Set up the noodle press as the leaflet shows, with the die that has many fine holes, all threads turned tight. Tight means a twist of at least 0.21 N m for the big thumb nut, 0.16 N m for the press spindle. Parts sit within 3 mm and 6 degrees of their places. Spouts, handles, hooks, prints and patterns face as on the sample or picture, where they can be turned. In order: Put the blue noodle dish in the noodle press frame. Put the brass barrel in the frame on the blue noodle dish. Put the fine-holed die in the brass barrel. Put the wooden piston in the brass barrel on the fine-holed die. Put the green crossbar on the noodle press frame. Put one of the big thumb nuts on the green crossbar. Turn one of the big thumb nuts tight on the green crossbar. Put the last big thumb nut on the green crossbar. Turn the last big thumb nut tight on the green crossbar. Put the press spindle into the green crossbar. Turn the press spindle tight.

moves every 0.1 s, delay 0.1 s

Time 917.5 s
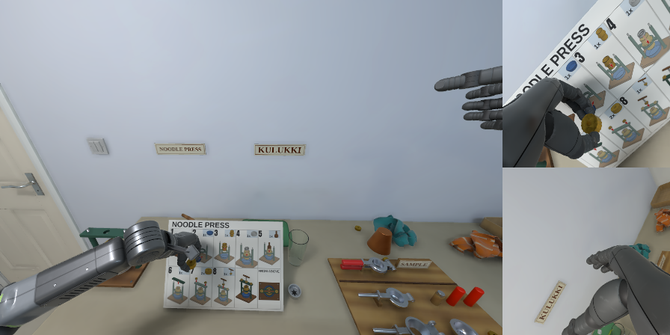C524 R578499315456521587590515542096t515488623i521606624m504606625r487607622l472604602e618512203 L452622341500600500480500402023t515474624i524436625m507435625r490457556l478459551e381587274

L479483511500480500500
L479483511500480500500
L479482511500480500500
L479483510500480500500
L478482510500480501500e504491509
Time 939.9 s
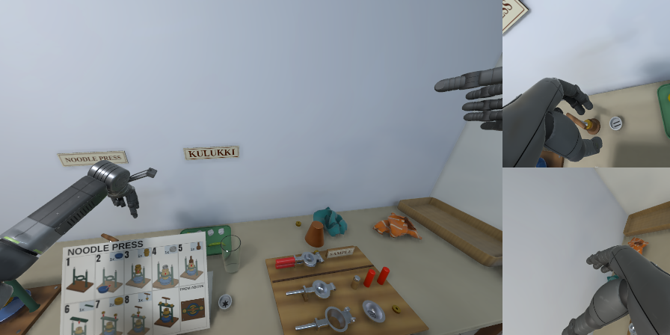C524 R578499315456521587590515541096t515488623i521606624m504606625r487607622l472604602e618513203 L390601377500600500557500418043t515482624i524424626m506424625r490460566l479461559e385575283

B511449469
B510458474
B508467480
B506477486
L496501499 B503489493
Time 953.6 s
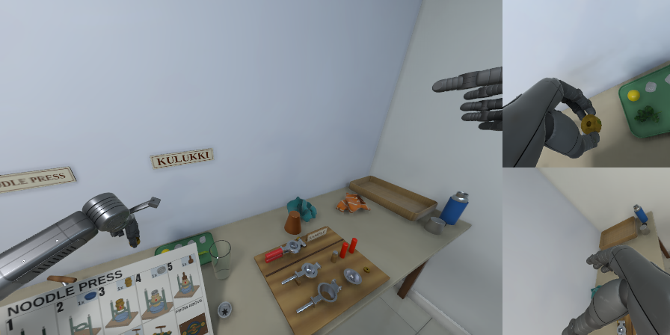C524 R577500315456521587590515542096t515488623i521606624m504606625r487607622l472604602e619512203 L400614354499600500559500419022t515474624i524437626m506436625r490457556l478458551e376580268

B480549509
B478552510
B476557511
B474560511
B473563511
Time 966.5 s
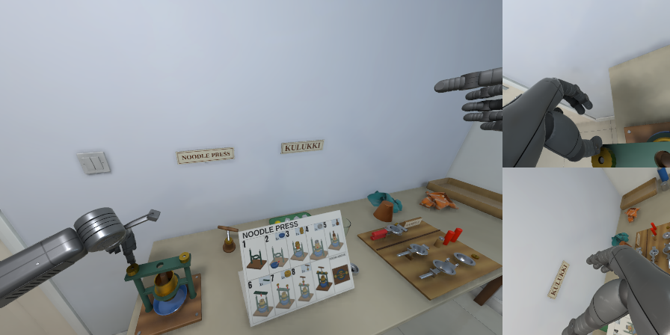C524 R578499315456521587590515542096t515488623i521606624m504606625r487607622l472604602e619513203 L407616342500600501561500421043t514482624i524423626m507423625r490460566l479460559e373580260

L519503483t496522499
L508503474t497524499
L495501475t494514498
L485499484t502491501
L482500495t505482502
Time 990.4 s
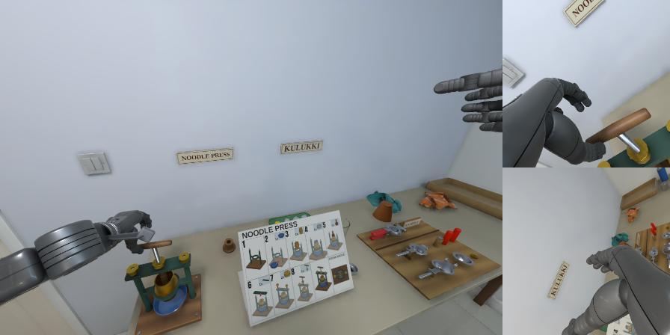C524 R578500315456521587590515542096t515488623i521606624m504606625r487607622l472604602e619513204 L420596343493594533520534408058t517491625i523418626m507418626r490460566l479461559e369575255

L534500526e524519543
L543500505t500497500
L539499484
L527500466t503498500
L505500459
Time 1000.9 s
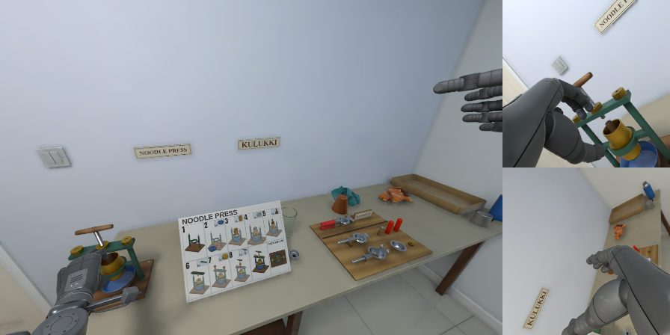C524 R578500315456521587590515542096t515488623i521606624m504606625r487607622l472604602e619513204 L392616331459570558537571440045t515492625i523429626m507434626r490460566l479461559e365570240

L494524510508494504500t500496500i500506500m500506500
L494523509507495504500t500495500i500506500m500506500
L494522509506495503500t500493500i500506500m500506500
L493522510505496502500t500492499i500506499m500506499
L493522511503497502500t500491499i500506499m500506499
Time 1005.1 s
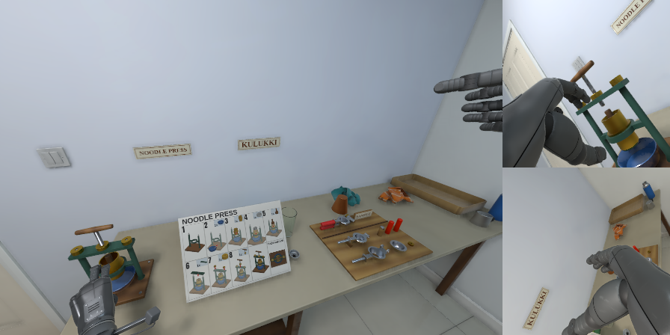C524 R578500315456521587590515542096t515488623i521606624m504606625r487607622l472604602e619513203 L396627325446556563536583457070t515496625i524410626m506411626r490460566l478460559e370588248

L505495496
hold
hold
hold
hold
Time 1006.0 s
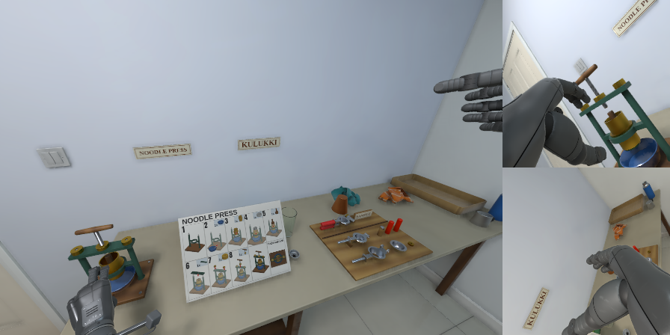C524 R578500315456521587590515542096t515488623i521606624m504606625r487607622l472604602e619513204 L398625324446556563536583457070t515496625i524410626m506411626r490460566l479461560e370587247

hold
hold
hold
hold
hold
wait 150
done
